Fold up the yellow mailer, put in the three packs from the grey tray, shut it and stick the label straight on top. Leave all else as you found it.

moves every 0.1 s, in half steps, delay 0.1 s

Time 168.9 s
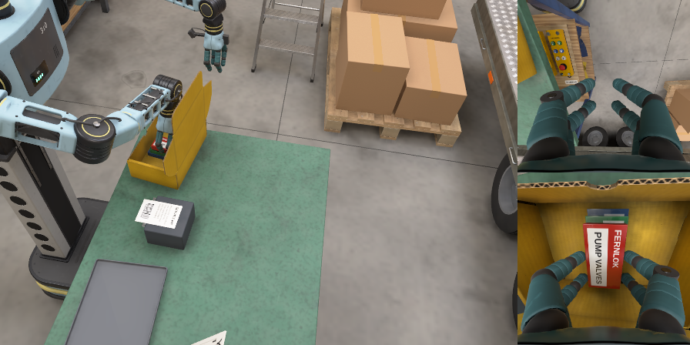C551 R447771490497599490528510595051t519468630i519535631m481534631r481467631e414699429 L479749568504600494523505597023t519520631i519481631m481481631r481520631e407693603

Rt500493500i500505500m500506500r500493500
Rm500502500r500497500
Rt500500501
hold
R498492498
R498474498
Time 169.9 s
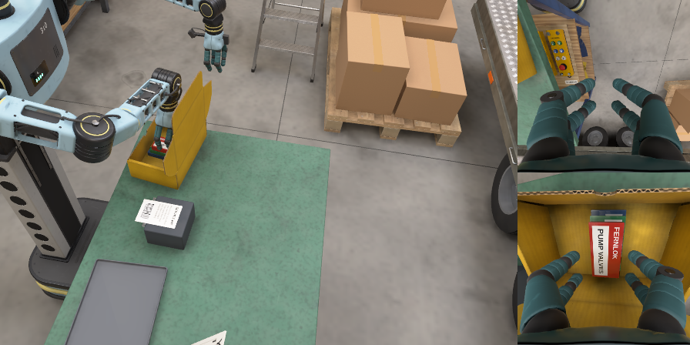C551 R447763490497599490528510595065t519460631i519541631m481541631r481459631e415697428 L479749568504600494523505597023t519520631i519481631m481481631r481520631e407693603

R498432498
R498456498
hold
hold
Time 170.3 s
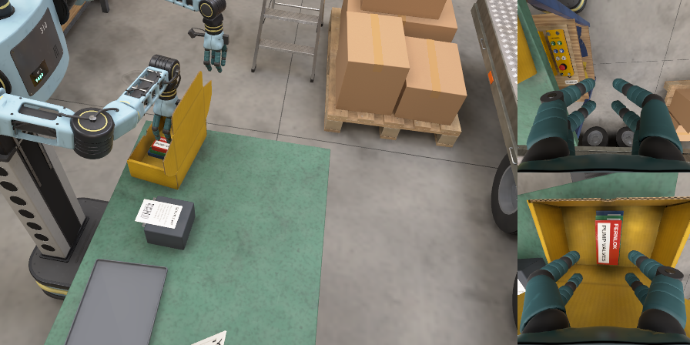C551 R447753490497599490528510595065t519460631i519541631m481541631r481459631e417691426 L479749568504600494523505597023t519520631i519481631m481481631r481520631e407693603

hold
hold
B498502498
B492511493
R496498500 B482523486
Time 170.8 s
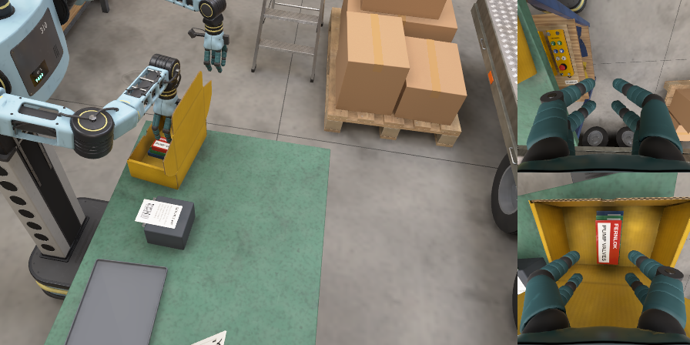C551 R447752490496599490529510595065t519460631i519541631m481541631r481459631e416691426 L479749567504600494523505597023t519520631i519481631m481481631r481520631e407693603

B473535479
B468543473
B466547471
B466546472
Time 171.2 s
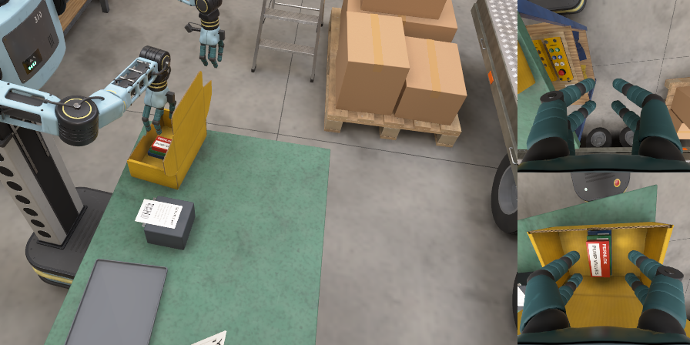C551 R437752500496599491535510593065t519460631i519541631m481541631r481459631e406691436 L475749575504600494529505595023t519520631i519481631m481481631r481520631e405693614

B471539476
B478529482
B488516490
hold
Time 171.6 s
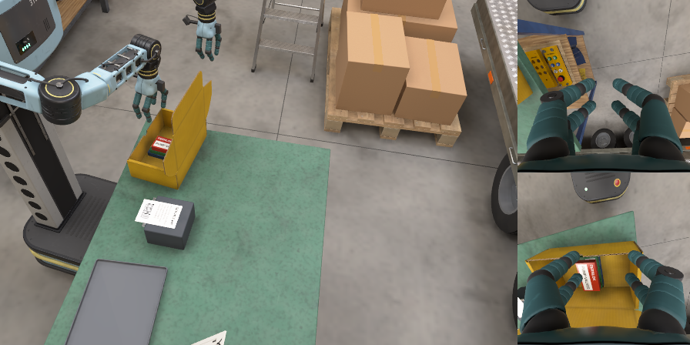C551 R430752512495599490540511591065t519460631i519541631m481541631r481459631e392691450 L472749584503600493535505593023t519520631i519481631m481481631r481520631e405693626

hold
hold
hold
hold
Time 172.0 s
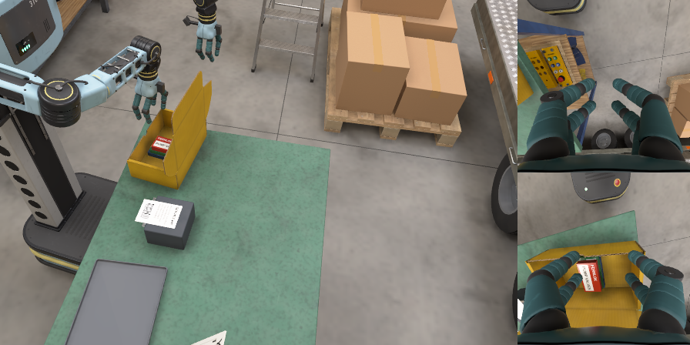C551 R430753510495599491541510591065t519460631i519541631m481541631r481459631e391691451 L472749582503600494536505593023t519520631i519481631m481481631r481520631e405693627

hold
hold
hold
hold
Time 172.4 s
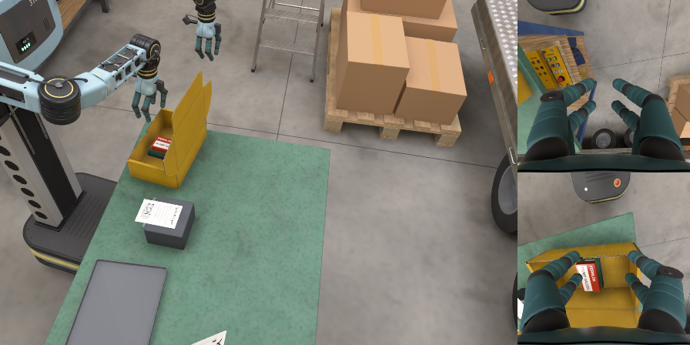C551 R430752511495599491540510591065t519460631i519541631m481541631r481459631e391691451 L472749584503600493535505593023t519520631i519481631m481481631r481520631e405693628

hold
hold
R496498501500508498500t500501500i500499500m500499500r500502500 L496498501500492500500t500499500i500501500m500501500r500498500
R498498498497546496500t500505500i500495500m500495500r500506500 L498498498498454502500t500495500i500504500m500504500r500495500
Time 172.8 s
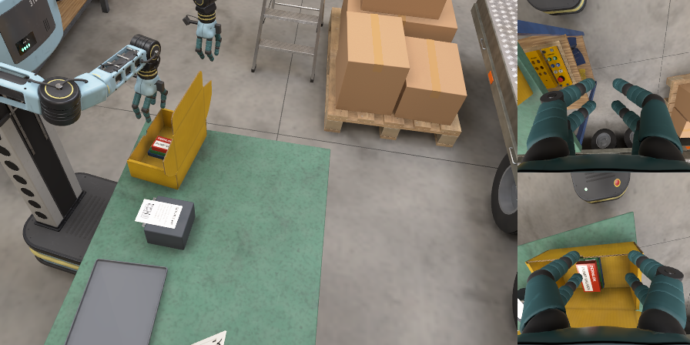C551 R430752511495599491541510591065t519460631i519541631m481541631r481459631e391691451 L472749583503600493535505593023t519520631i519481631m481481631r481520631e405693628

R499496494497584492500 L495498495497416507500r500495500
R501476482498590490500t500505500i500495500m500495500r500505500 L487500474496408509500t500495500i500504500m500504500r500494500
R502454467502572487500t500505500i500495500m500495500r500505500 L475502454494426511500t500495500i500504500m500504500r500494500
R502436457504552487500t500505500i500495500m500495500r500505500 L466504437494446513500t500495500i500504500m500504500r500494500
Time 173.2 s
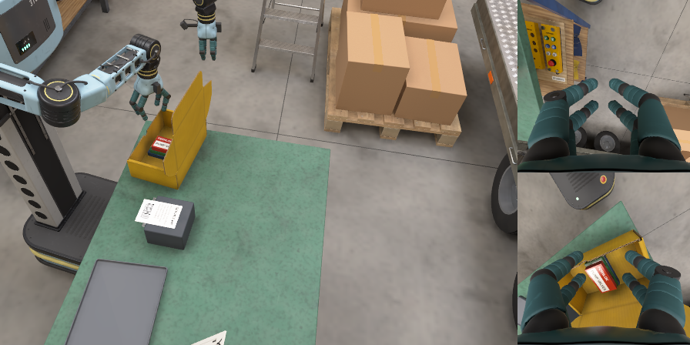C551 R430750510496600491574509567055t519465631i519536631m481536631r481465631e391692451 L471749582503600493495507600013t519514631i519485631m481485631r481514631e405694627

R503430451504544489500t500505500i500495500m500495500r500505500 L463504431494454513500t500495500i500504500m500504500r500494500
R505430450504542489500t500505500i500495500m500495500r500505500e492470457 L463504429494456513500t500495500i500504500m500504500r500494500
R508428452504542491500t500505500i500495500m500495500r500505500e490468457 L465504431492458514500t500495500i500504500m500504500r500495500
R508428454504542489500t500506500i500495500m500495500r500505500 L465504431492458514500t500496500i500504500m500504500
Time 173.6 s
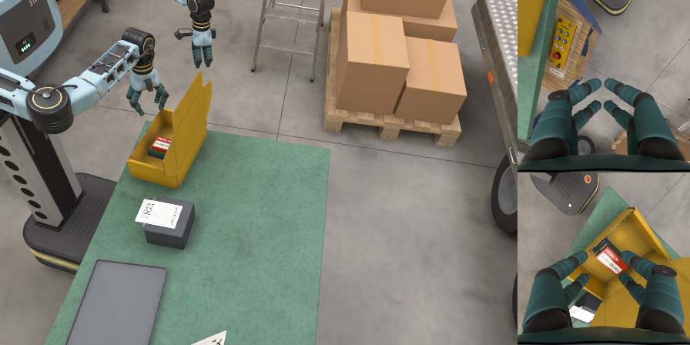C551 R431739502501600494589502545043t519472631i519530631m481530631r481471631e389689442 L465750570498599490467509594002t519508631i519489631m481489631r481507631e406697624

R506428454504542491500t500506500i500495500m500495500r500505500 L463504431492458514500i500504500m500504500
R506428452502542489500t500506500i500495500m500495500r500505500 L463504429492456514500i500505500m500505500
R505430450502542489500t500506500i500495500m500495500r500505500 L463504431492456514500t500496498i500505498m500505498r500493497
R505430450502542489500t500506500i500495500m500495500r500505500 L463504429492456512500t500492497i500509496m500509496r500489495
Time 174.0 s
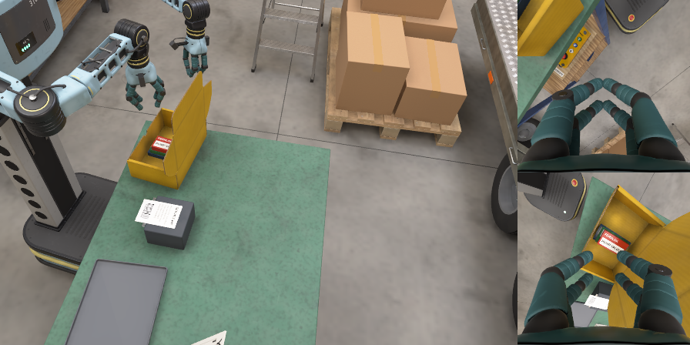C551 R433727495506600496597495522030t519479631i519525631m481525631r481476631e387684435 L460751559493599484444509582000t519506632i519492632m481492632r481506632e408700621

R506428452504540489500t500506500i500495500m500495500r500505500 L463506431492458512500t500495498i500505497m500505497r500493497
R508428454504540491500t500506500i500495500m500495500r500505500e487462474 L463504431492458512500i500505498
R512426453504540489500t500506500i500495500m500495500r500505500e485446472 L463506431492458514500m500505498e503514485
R524426451504542489500t500506500i500495500m500495500r500505500e488444480 L463504431492456514500t500497498i500505498m500504498r500495497e508516476
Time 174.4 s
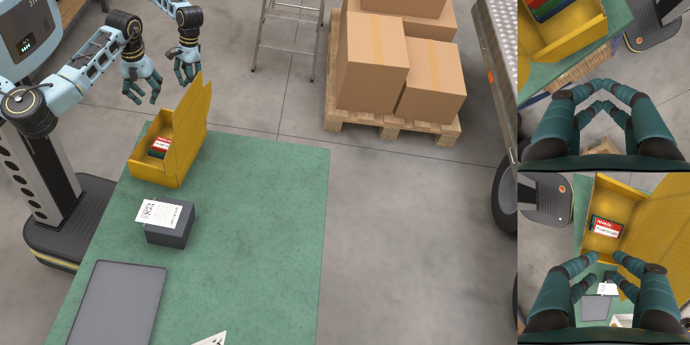C551 R435715487511599496599489498016t519487631i519519631m481519631r481482631e385679430 L454752547491597478425508565000t519504631i519492631m481492631r481505631e409704618

R538426452504540489500t500506500i500495500m500495500r500504500 L463506431492456514500
R562432458503534491500t500506500i500495500m500495500r500505500 L463506431492456514500
R583442467501526494500i500495500m500495500r500504500 L466512433492458512500t500497499i500504498r500495498
R598458478i500495500m500495500r500505500 L469526443494464511500
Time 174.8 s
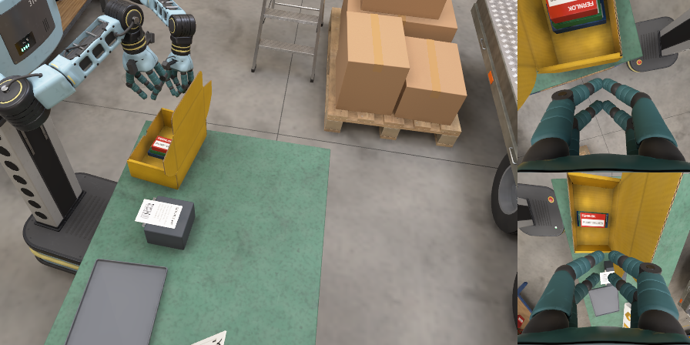C551 R443703479516599496596484476003t519494632i519513631m481513631r481487631e383671427 L448754535490595472410503544000t519504631i519492631m481492631r481505631e410707614

R599472488i500495500m500495500r500505500 L475544454494472509500
R586490493i500495500m500495500r500505500 L483550473497482505500t500498499
R568504496499500496500i500494500m500495500r500505500 L490546488m500504498
R540522497t500505498i500494497m500495498r500505498 L493530497
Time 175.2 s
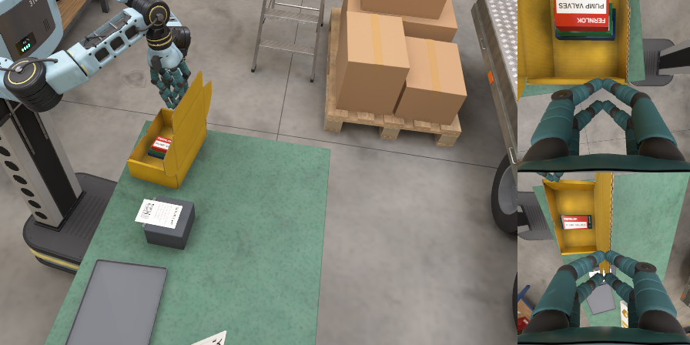C551 R459699477515599495595484472000t519495632i519509632m481508631r481493631e388666438 L445761528490594468404500529000t519505631i519492631m481492631r481505631e409711610

R518534499t500508496i500490495m500490495r500509496 Lr500496498
R504538497t500504498i500495498m500496498r500504498 Lt500492497i500511495m500511495r500488494
R498534498i500495498m500496498 L498510498t500482489i500528483m500528483r500472481
R480520504e495508483 Lt500473480i500540467m500539467r500461465
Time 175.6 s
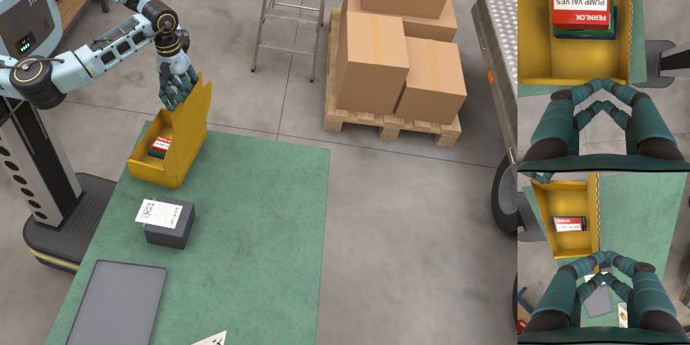C551 R463704477517598495594483472000t519496631i519508631m481506631r481494631e390668441 L445762528491594467404500528000t519504630i519492630m481493630r481504631e408712610

R461510511m500496498e486504470 Lt500472480i500540466m500540466r500461464
R444512516500500498500t500513493i500478488m500480489r500518490
R436514518500500498500t500523485i500464474m500465475r500532476 Lr500461464
R430520519499500494500t500528480i500458464m500459465r500538467
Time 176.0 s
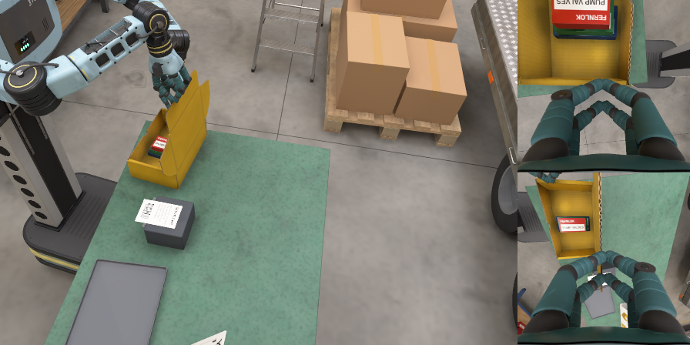C551 R457705479518598495594481472000t518498630i519508631m481506631r481496630e388669437 L445762528491594467404501528000t519502629i519493630m481494630r481503630e408712610

R427526521496500489500m500460465
R430536519495500485500t500526481
R438548517493500483500
R450562513494500481500
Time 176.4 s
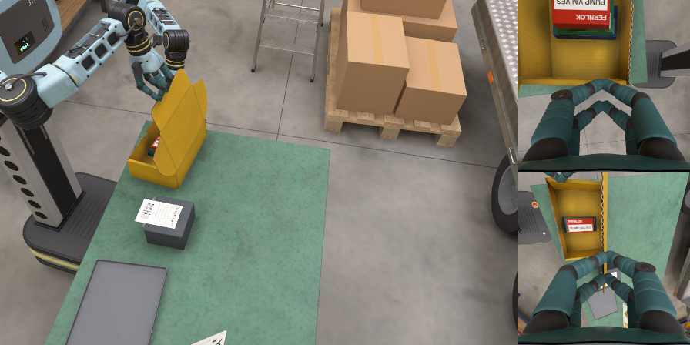C551 R445708482526596493592473472000t518500628i519508631m481506631r481497629e384672429 L445762528491594466404501528000t519502629i519493630m481494630r481503630e408712610

R461574509493500481500t500523485i500459468m500462469r500534472 Li500540467
R476584504493500481500t500520488i500463473m500466474r500530477
R488582502492500479500t500518490i500468479m500470480r500526483
R500578498494500481500t500512494i500474484m500475485r500521487
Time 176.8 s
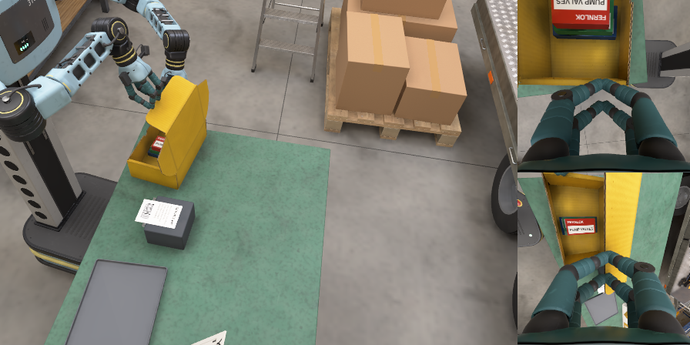C551 R439719484538592489588461474000t518502628i519508631m481506631r481497629e381677424 L445762528491594467404501528000t519503629i519494630m481494630r481503630e408713610

R509574494495500483500t500509496i500479488m500481489r500516491
R523570492496500487500t500507497i500481490m500484492r500513493
R532566488496500491500t500507496i500479489m500483491r500514492
R540562487t500508496i500478488m500481490r500516491
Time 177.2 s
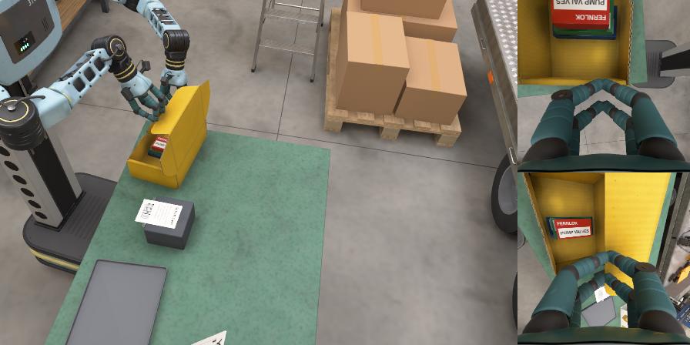C551 R441731483546587486584451475000t518500629i519510632m481506631r481496630e380683423 L445762528491594467404501528000t519502629i519494630m481494630r481503630e408712610

R538554485t500509495i500476487m500480489r500517490
R501538494i500475486m500479488r500518490
R456520502t500510494i500474485m500478487r500519488 L498504500
R413508501502498500500t500511494i500473484m500477486r500521488 L499492504
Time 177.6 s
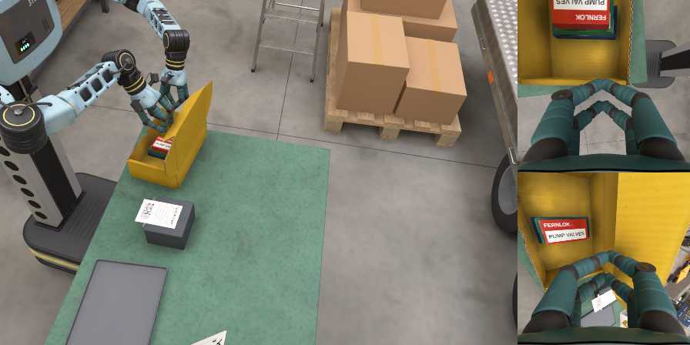C551 R445739482547587486583450475000t518501629i519510632m481506631r481496630e380687425 L445762528491594467404500528000t519503629i519494630m481494630r481503630e408712610

R397502490507498503500t500505497i500481490m500485492r500512493 L501476508
R408498453514496510500t500498501i500492496m500495498r500502499e428494426 L506456513
R432494417521494515500t500497501i500494497m500497498r500500499e401484410 L514440520
R457490386528492517500m500498498r500501499 L531436527
